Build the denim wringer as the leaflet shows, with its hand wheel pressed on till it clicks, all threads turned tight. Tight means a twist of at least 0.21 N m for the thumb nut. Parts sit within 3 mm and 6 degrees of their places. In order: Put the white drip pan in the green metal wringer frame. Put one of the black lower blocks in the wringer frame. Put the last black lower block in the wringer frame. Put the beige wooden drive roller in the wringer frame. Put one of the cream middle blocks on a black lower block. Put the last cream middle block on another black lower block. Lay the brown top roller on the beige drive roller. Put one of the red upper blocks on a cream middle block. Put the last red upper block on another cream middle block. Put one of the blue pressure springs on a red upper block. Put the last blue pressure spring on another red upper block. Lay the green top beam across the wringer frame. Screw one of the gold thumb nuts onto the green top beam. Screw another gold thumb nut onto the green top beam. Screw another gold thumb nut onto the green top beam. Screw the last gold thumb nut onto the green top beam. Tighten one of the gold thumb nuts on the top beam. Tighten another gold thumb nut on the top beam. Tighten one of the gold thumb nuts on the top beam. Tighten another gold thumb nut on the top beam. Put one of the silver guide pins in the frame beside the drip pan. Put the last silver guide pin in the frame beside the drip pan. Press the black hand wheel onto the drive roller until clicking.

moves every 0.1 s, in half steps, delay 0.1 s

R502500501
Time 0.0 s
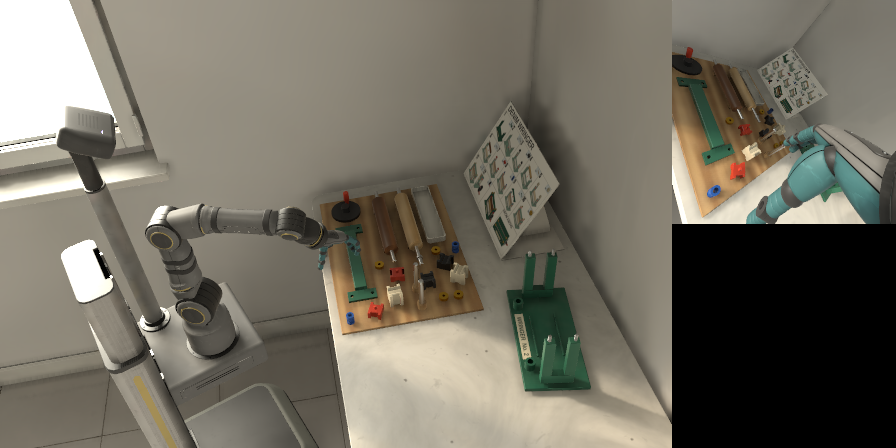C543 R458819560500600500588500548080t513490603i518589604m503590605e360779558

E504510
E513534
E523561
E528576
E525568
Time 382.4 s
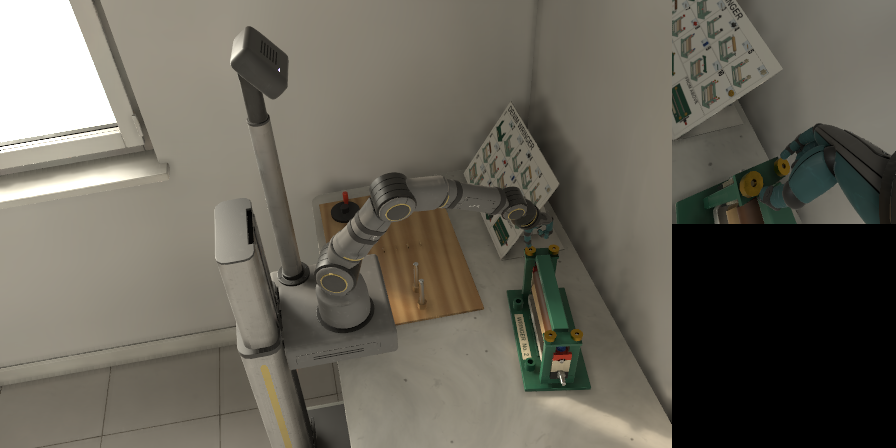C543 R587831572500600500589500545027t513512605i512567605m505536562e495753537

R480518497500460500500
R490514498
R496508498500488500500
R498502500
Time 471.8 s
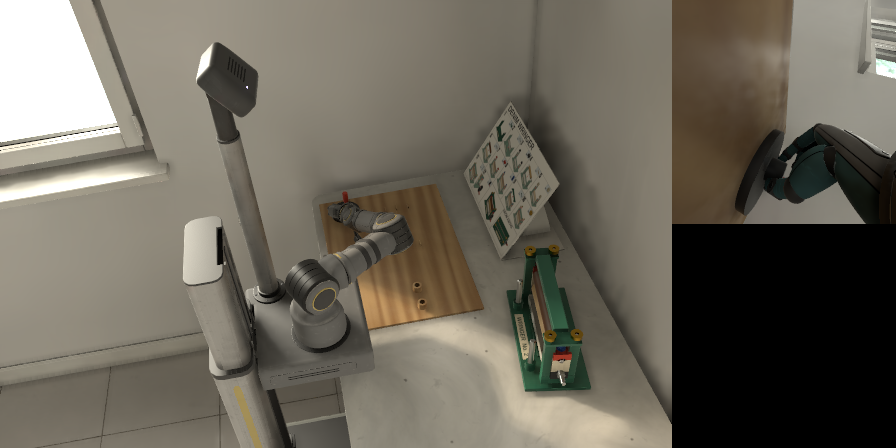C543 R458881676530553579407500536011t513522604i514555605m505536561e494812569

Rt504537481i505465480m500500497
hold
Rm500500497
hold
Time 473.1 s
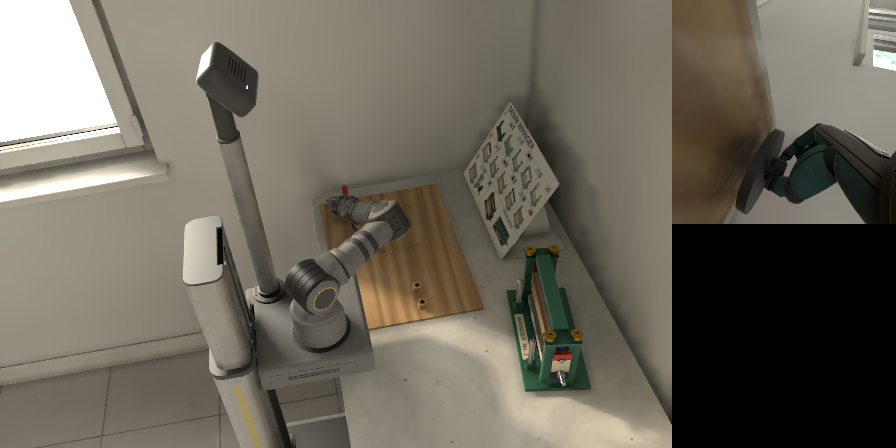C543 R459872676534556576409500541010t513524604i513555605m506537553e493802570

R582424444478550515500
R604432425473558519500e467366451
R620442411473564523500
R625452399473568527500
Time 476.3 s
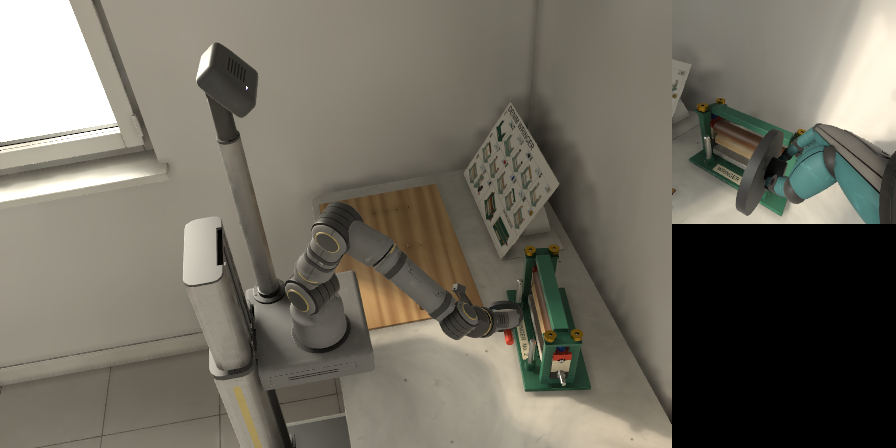C543 R554828502506584553600496496010t513524604i513555605m506537553e466748511

R597572385
R601590401
R600608425
R598622445
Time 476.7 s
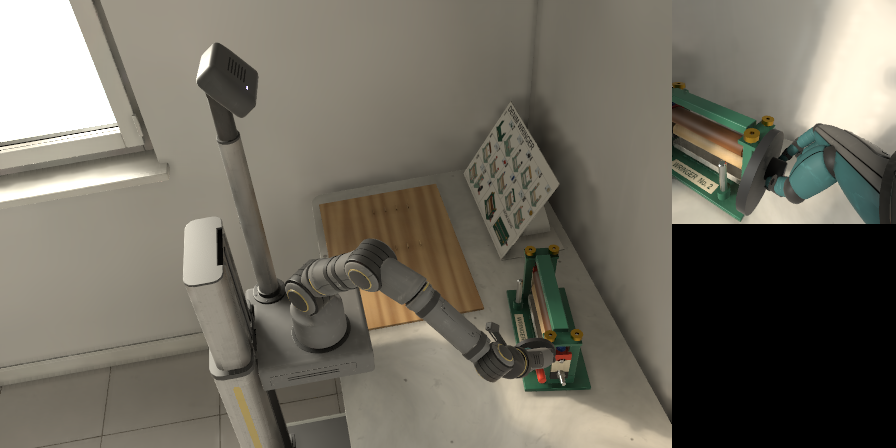C543 R569839483506584553600496496010t513524604i513555605m506537553e481763497

R587630470
R574628492
R556610508
R540586515
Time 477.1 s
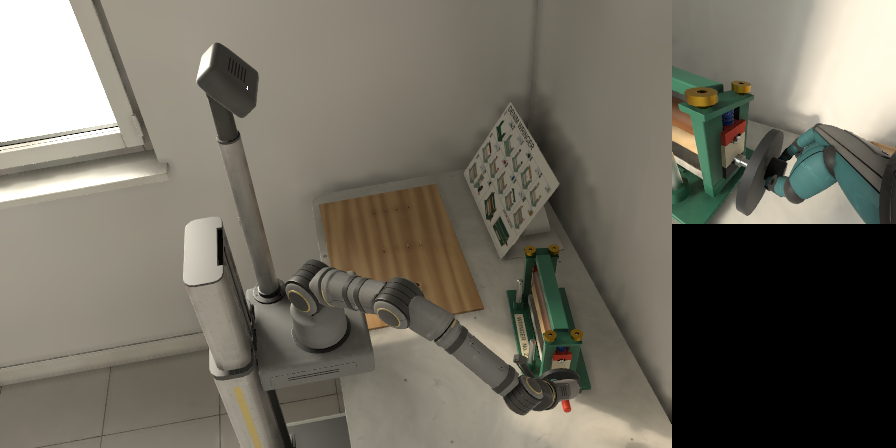C543 R582860478505584553600496496010t513524604i513555605m506537553e493786490

R524552513
hold
hold
R502500502
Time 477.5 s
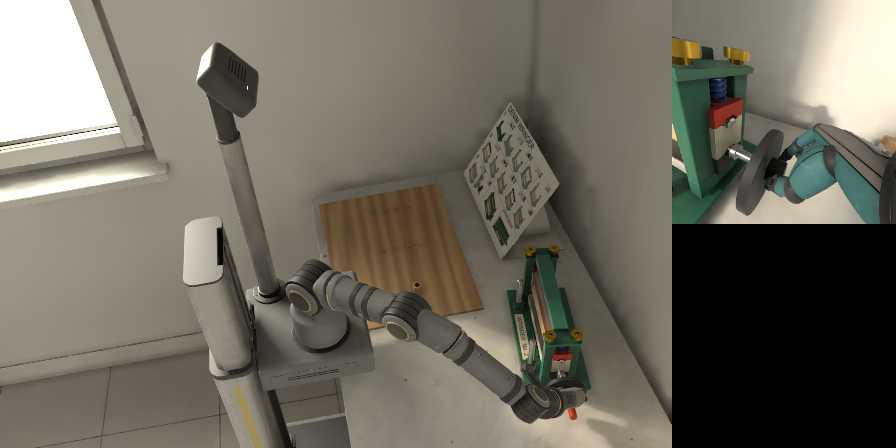C543 R586869479506585553600496495010t513524604i513555605m506537553e497797490

hold
hold
R500498508506500498500
R500498514510500498500
R500498518512500498500
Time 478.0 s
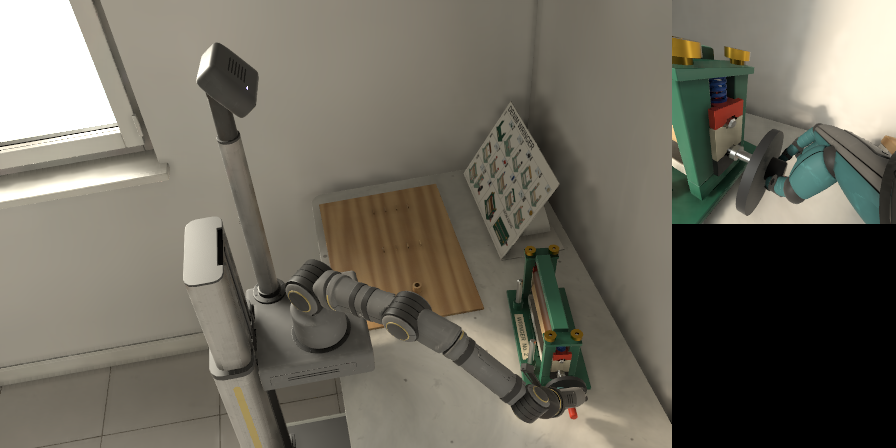C543 R586869480507584554600495495010t513524604i513555605m506537553e497798490

R500498518t506536481i507465480
R500498518
R500498518
hold
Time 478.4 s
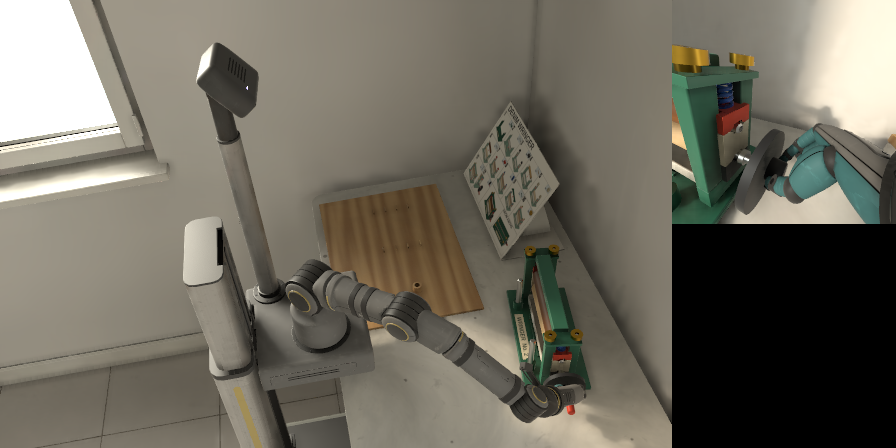C543 R586869483507581558600495495010t514524604i513555605m506537553e497797490

hold
hold
hold
hold
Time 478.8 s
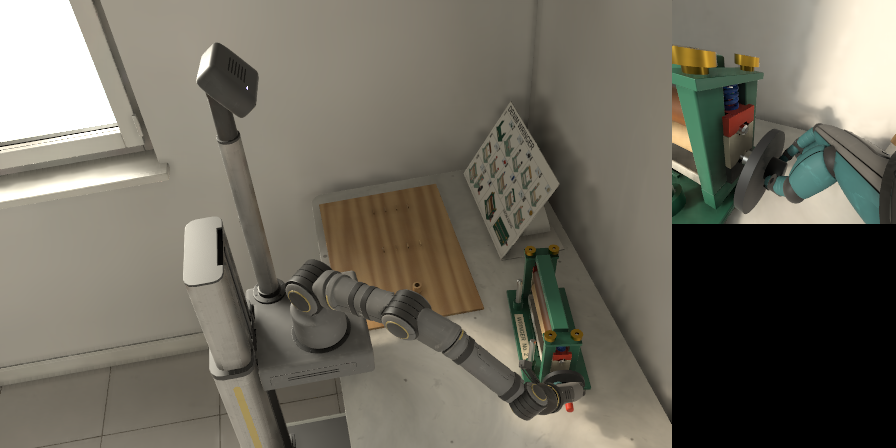C543 R586869484507581558600495495010t514524604i513555605m506537553e497796490

hold
hold
hold
hold
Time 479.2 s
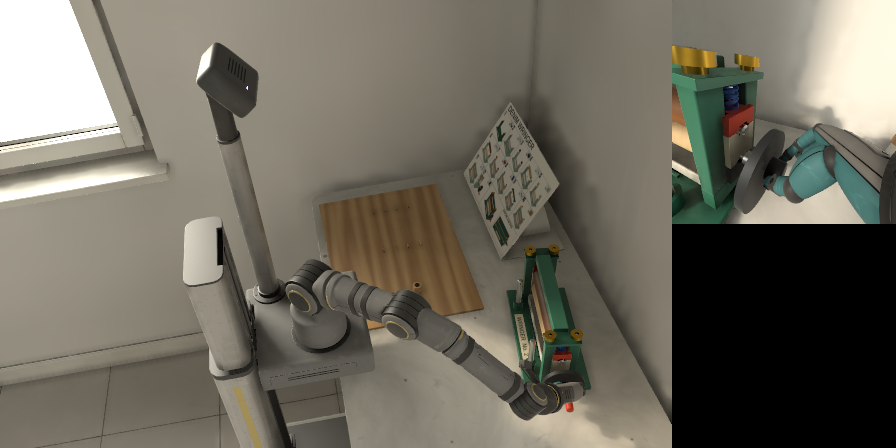C543 R586869484507581558600495495010t514524604i513555605m506537553e497796490

R502500506
R502500510
R502498514
R502498516
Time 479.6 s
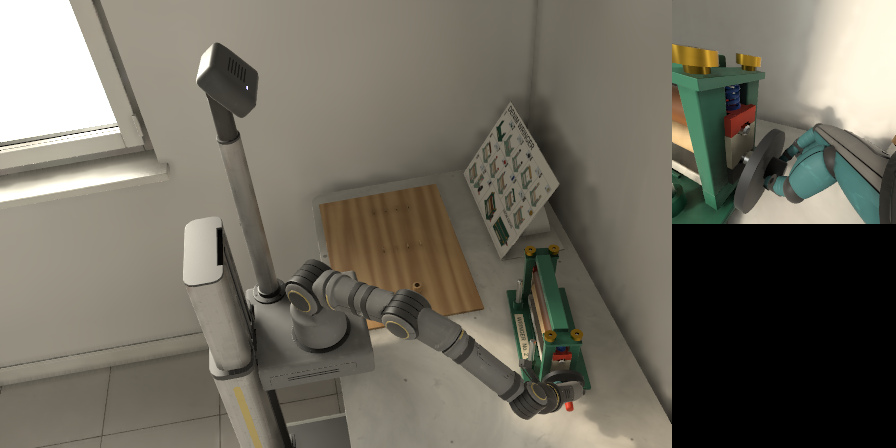C543 R586869485507581558600495495010t514524604i513555605m506537553e497796490

R502498516
R502500518
R502498516
R502498516
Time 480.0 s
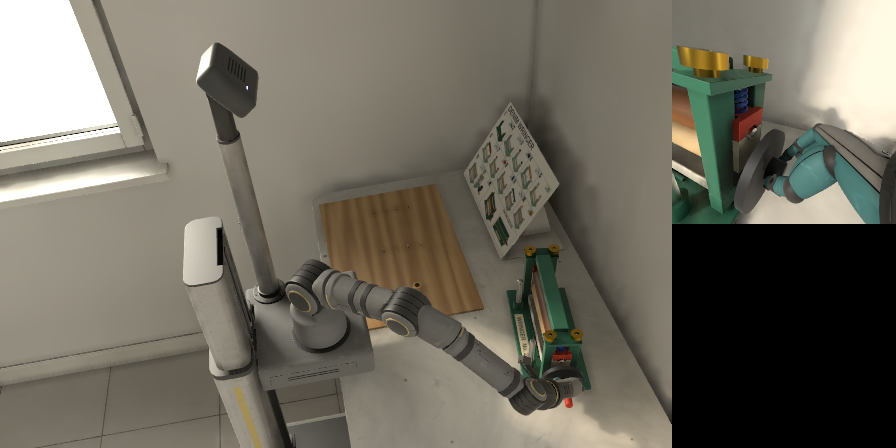C543 R586869487507581558600495495010t514523604i513555605m506537553e497795491

R502498516t503536481
R502498516
R500500518
R500500518
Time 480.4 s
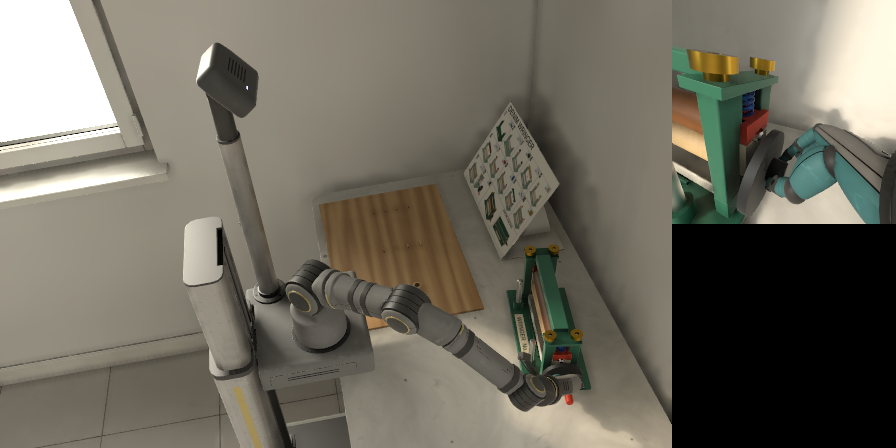C543 R586869489507581558600495495010t512524604i513555605m506537553e497793492

R501500522
R500500500
hold
hold
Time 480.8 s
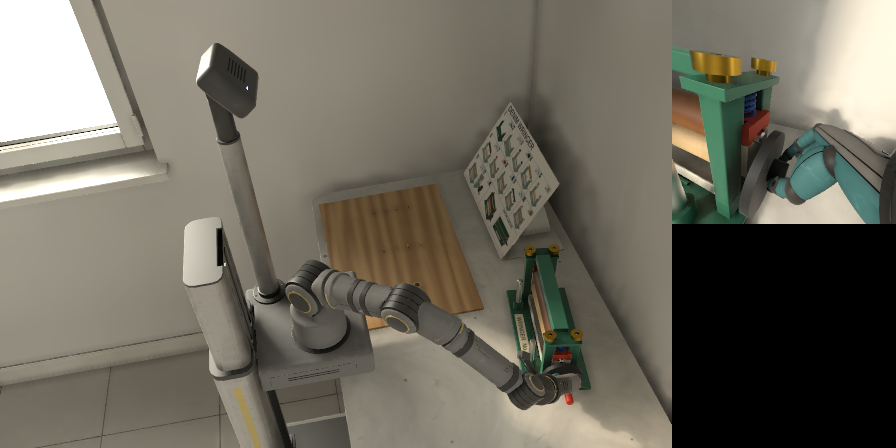C543 R586868489507582557600495494010t510524604i512555605m506537553e497792492

hold
Rt508536481
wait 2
R500500500
R500500496
R500500492
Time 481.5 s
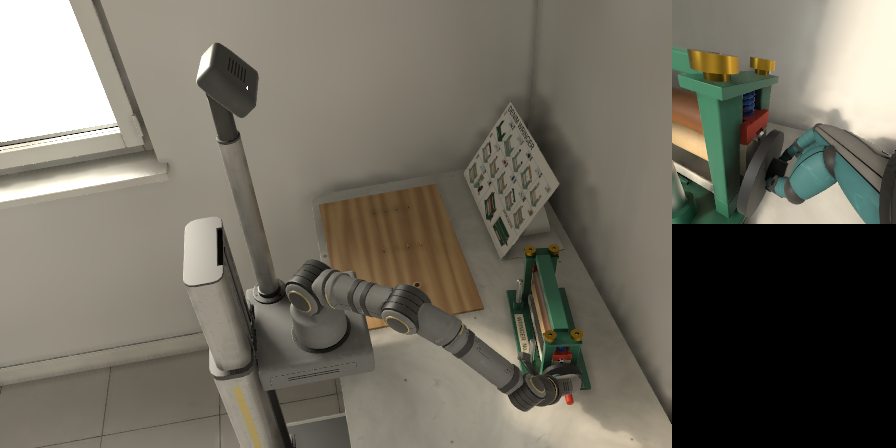C543 R586869489507581558600495495010t512524604i513555605m506537553e497793491

R500500488
R500498486
R500498484
R500498486
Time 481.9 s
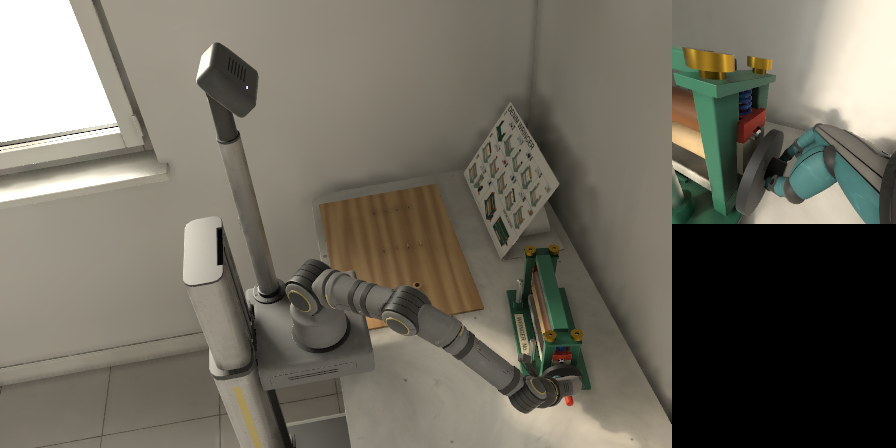C543 R586869488507581558600495495010t513523604i513555605m506537553e497794491

R500498484
R499498480
R499498480
R498498500
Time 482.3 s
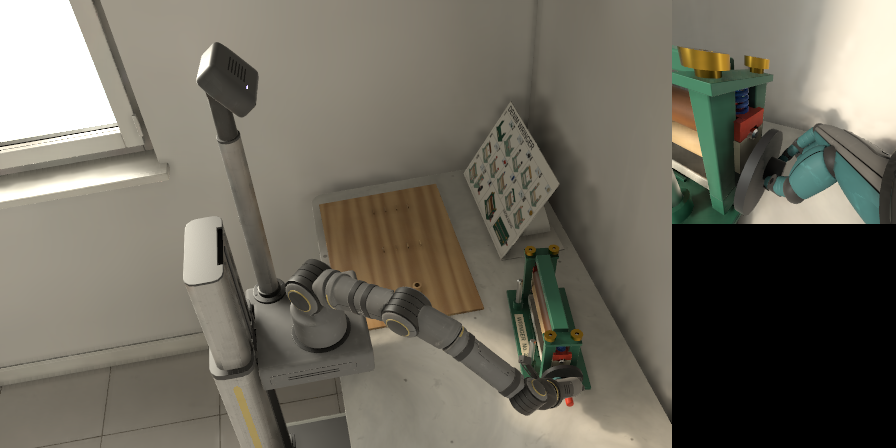C543 R586869487507581558600495496010t514523604i513555605m506537553e497795491

hold
hold
hold
hold
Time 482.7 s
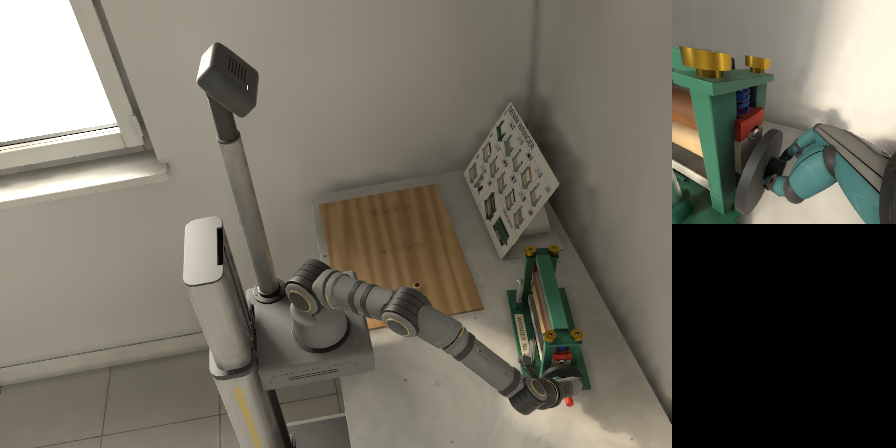C543 R586869488507581558600495496010t514524604i513555605m506537553e497795491

hold
R496498498
R496498502
Rt503536481
hold
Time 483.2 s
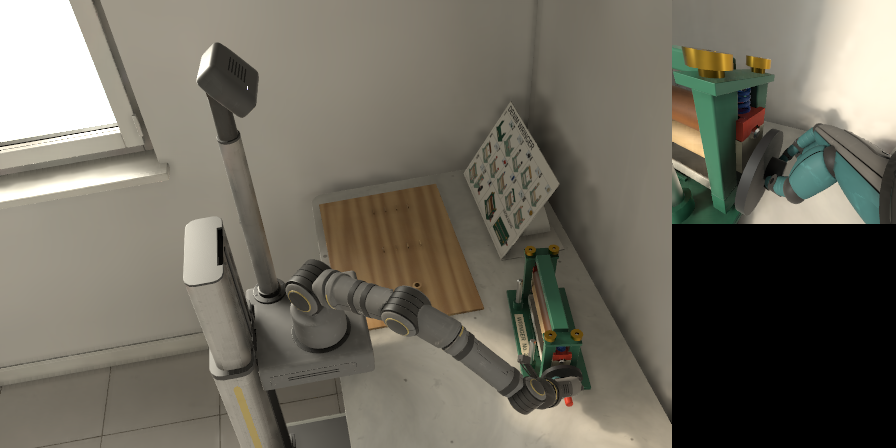C543 R586869488507581558600495495010t514524604i513555605m506537553e497794491

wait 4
R498500502
hold
hold
hold
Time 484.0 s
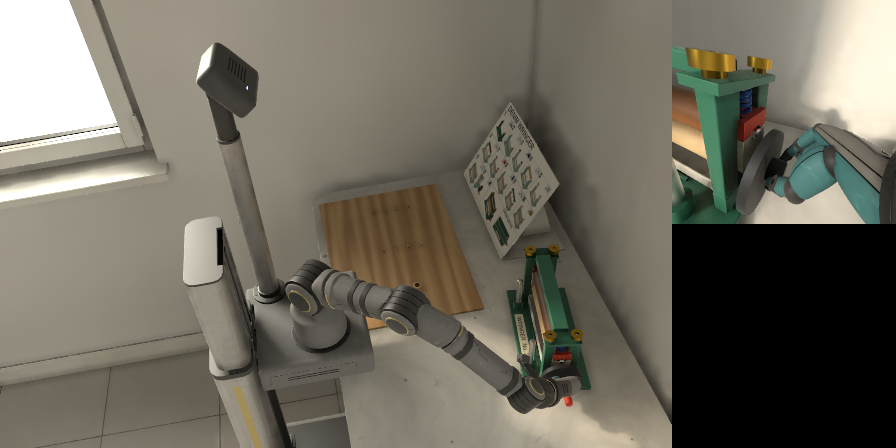C543 R586869488507581558600495495010t513524604i513555605m506537553e496793491

hold
Rt504530486i506470485m500501499
Rt503523491i504476490
Rt502518494i503481493
Rt501515496i501485495
Rt500513497i499487496
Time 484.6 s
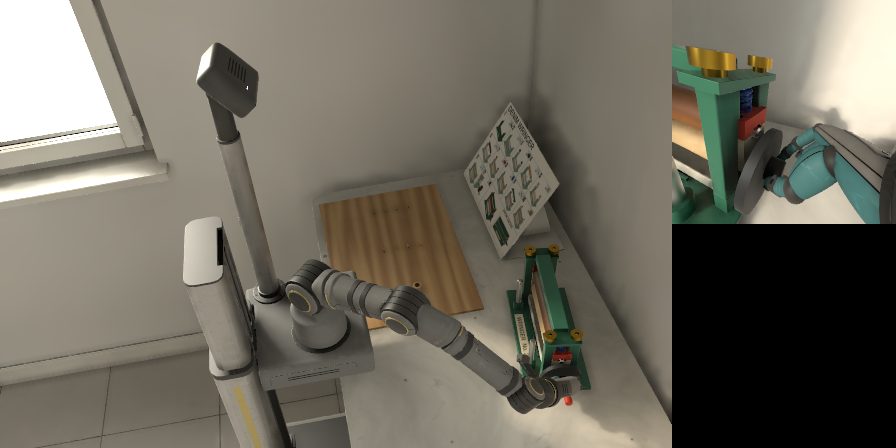C543 R586869488507581558600495495011t514523604i514555605m506538552e496793491

Rt500511497i501489497
Rt501510497i502490497
Rt501510498i502491498
Rt500509498i501492498
Rt500508498
Rm500500501
R502500500i501492498
